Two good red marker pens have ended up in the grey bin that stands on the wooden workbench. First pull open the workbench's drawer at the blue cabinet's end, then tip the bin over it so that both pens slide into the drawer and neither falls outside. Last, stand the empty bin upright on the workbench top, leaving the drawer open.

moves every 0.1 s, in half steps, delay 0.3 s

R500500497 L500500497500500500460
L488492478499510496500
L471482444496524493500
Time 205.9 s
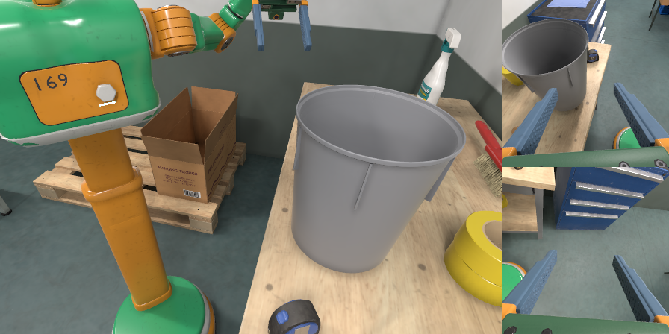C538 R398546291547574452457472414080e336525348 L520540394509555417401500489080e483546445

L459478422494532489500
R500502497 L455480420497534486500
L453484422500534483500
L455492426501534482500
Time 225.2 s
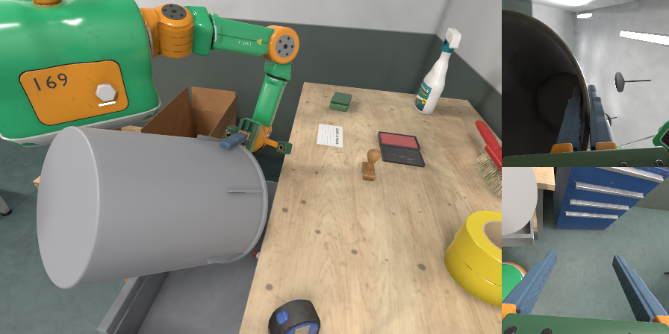C538 R398546291547575452457472414080e336525348 L493569349472462412530409530007e518544413

hold
L487490502507506493500
L475482503518510481500
Re501500501 L472476506517508477500e456454580
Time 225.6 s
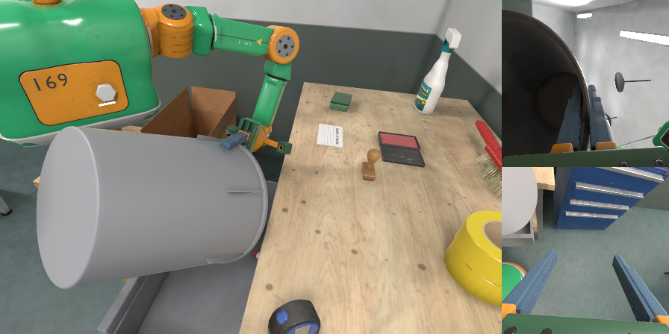C538 R398546291547575452457472414080e336525348 L493569349472462412530409530007e518544413

L472474509514508477500e460454553
L475476506517512477500e461452540
L483472503515510476500e464456529
L487470502512510476500e464456526
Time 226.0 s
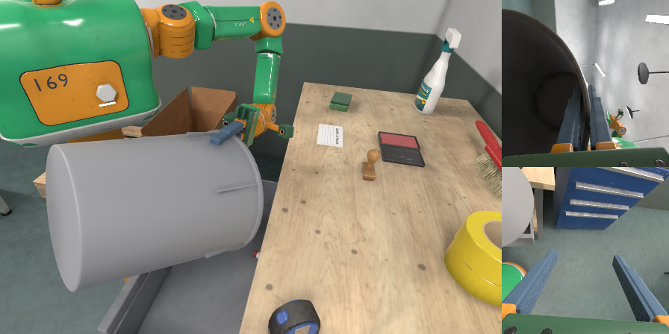C538 R398546291547575452457472414080e336525348 L488567349460481410516402513007e511536427

L493464499509508476500
L500462497509508476500
L504460496511508474500
L511458494508508472500
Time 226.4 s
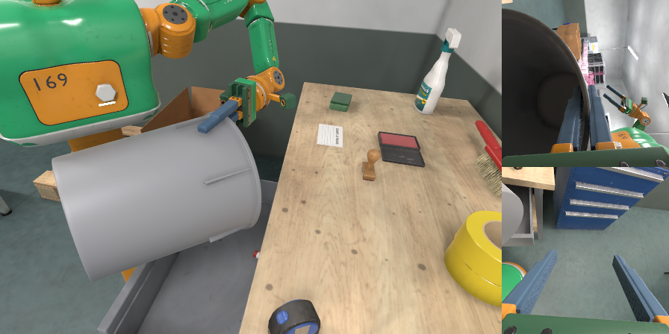C538 R398546291547575452457472414080e336525349 L484562350449507414494400496007e502524435

L517458491505508472500
L521458490505508472500
L525458488505508472500
L528460488504506470500
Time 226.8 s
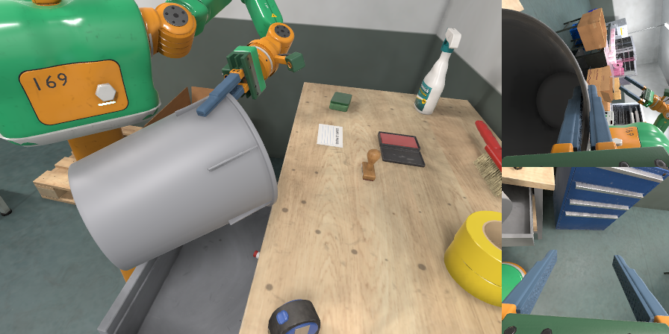C538 R398546291547574452457472414080e336525349 L486554350447530421469406485007e495514437

L532464487504506470500
L535468487505506469500
L535472487505506469500
L536476485506504470500e507484479
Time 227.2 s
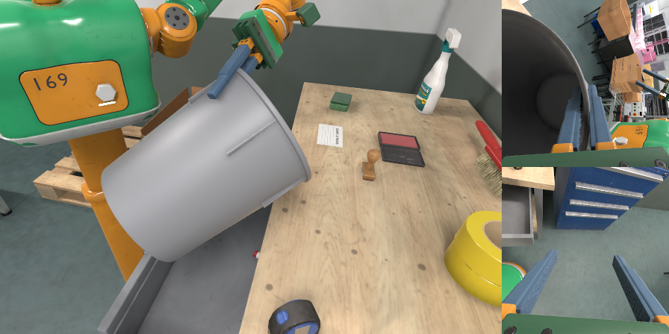C538 R398546291547574452457472414080e336525349 L491546348452550428445419481007e494507434

L538482487508504469500e514488477
L539488485506504467500e512490479
L541494486506504467500e514492477
L541500486509502467500e512490476
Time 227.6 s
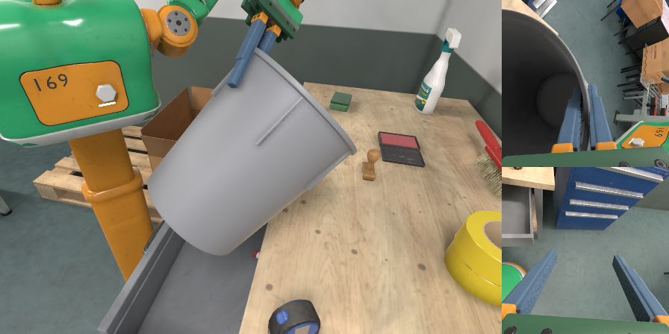C538 R398546291547574452457472414080e336525349 L500541345464567436425438477007e495501428

L542508485509502467500e514492477
L544516486509502467500e511492477
L544524486512500467500e508490477
L544530486513498466500e509492476
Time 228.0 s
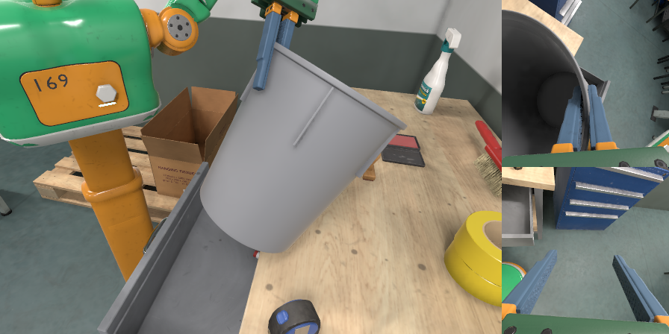C538 R398546291547574452457472414080e336525349 L509540341482580443411462476007e498498422

L542534488513496466500e511494474
L544538489512496467500e509494473
L542544491512494470500e511494469
L527552495509494479500e515502473
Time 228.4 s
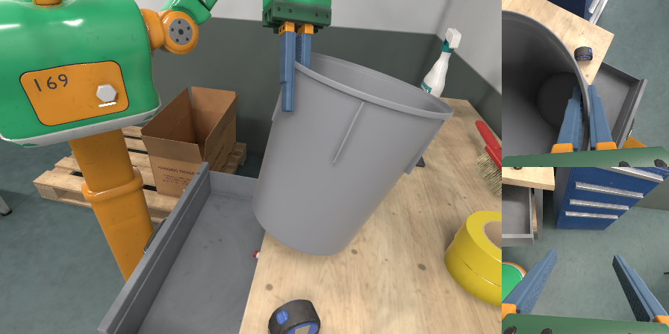C538 R398546290547575452457472414080e336525349 L519546338505587452404490473007e500495416

L510556498505494489500e519510483
L499548501e521516490
L493536504e518516495
L494526506e513510496
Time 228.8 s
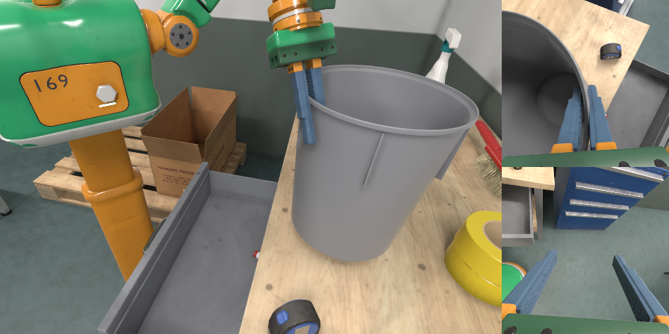C538 R398546290547575452457472414080e336525349 L527557335524588458406511469007e502495410

L497518506501498499500
L497510503
hold
hold
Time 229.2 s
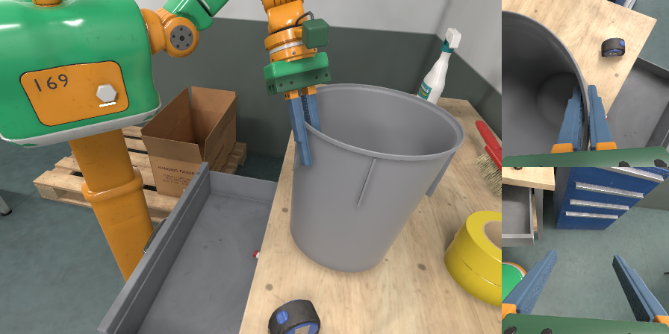C538 R398546291547575452457472414080e336525349 L527565335524588459406511467007e507498409

hold
L501500504497500500540
L500498506497500500540
L499498504497500500530
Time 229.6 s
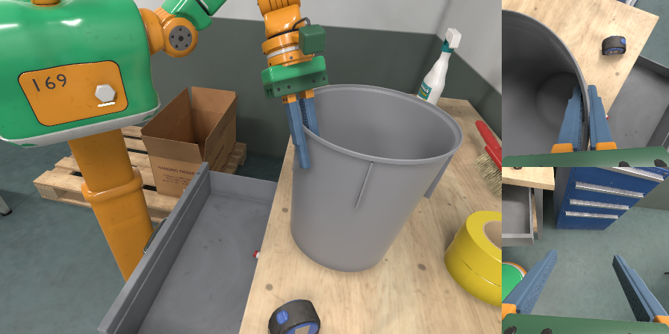C538 R398546290547575453457472414080e336525349 L527566335525588460406512467007e506498407

L496492504
L488460516500500500500
L478428532500500500530
L472414540
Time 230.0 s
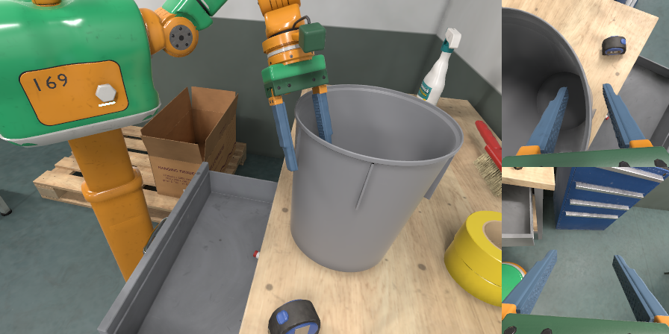C538 R398546291547575452457472414080e336525349 L527565335525588459406512467050e506498408

L473412543
L474412542
L477420536
L485452522
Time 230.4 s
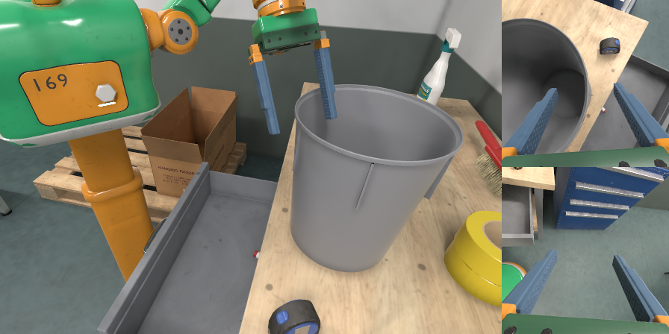C538 R398546290547575453457472414080e336525349 L522550342526587459406512467080e502498417

hold
L500500500
hold
hold
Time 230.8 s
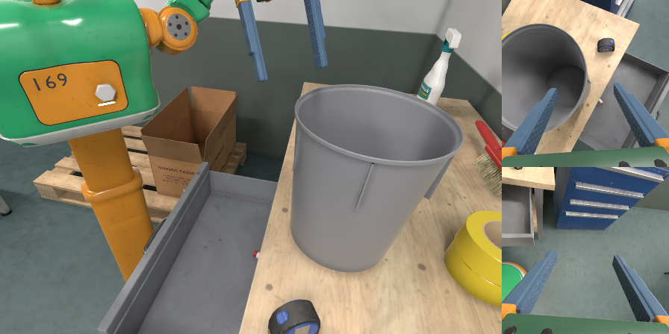C538 R398546291547574452457472414080e336525349 L518536349526587459406512467080e497497422

hold
hold
hold
hold
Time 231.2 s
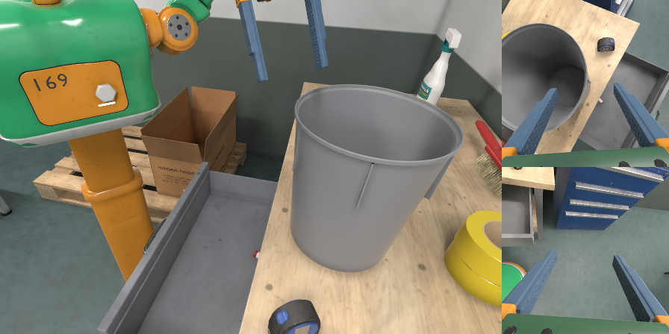C538 R398546291547575452457472414080e336525349 L518536348525588459406512467080e496497422

hold
hold
hold
hold
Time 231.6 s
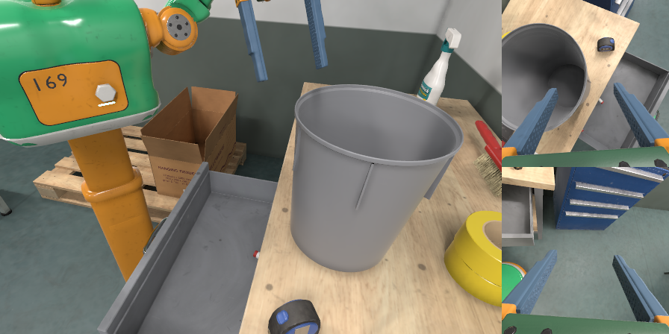C538 R398546291547574452457472414080e336525349 L518536348525588459406512467080e496497422

hold
hold
hold
hold
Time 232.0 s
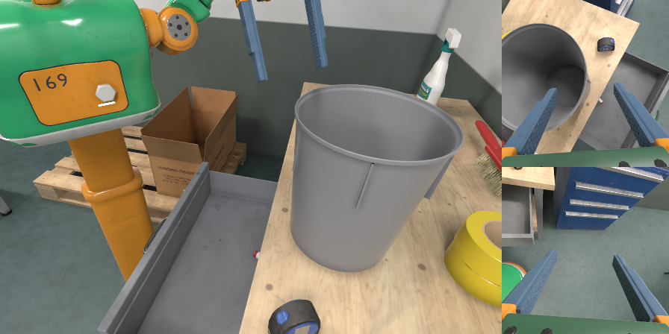C538 R398546291547574452457472414080e336525349 L518536348525588459406512467080e496497422

done
